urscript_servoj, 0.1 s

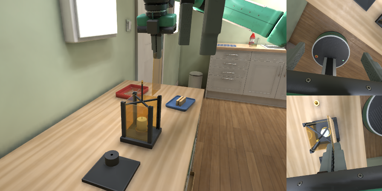R joints 117 39 -105 93 108 -102 -13, 592 -248 334, -9 -19 -98, -90 43 0, 2. L joints 118 22 -95 87 -64 97 -114, 576 52 403, 0 0 -100, 0 -100 0, 110. Torso joints 665. Camera 685 373 434, -7 -93 -37, -100 7 1
servoj([2.0405, 0.6839, -1.8380, 1.6298, 1.8791, -1.7884, -0.2323]) # right
rq_move(250) # right
servoj([2.0590, 0.3780, -1.6541, 1.5254, -1.1249, 1.6899, -1.9862]) # left
rq_move(0) # left
set_torso([0.665])

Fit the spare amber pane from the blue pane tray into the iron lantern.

servoj([2.0167, 0.6853, -1.8384, 1.6425, 1.8611, -1.7629, -0.2215]) # right
rq_move(255) # right
servoj([2.0594, 0.3785, -1.6536, 1.5263, -1.1244, 1.6897, -1.9855]) # left
